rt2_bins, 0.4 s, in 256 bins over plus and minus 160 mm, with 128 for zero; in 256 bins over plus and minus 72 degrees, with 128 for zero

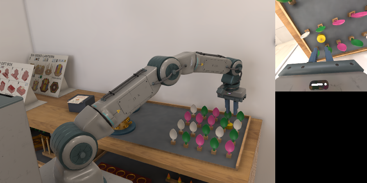R 718 -325 89, 17 -5 -98, 23 97 -1, 24. Base. Camera -364 -496 568, 80 50 -33, 51 -86 -5

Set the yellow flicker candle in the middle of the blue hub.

0 126 130 125 128 128 128 200 128 128 128
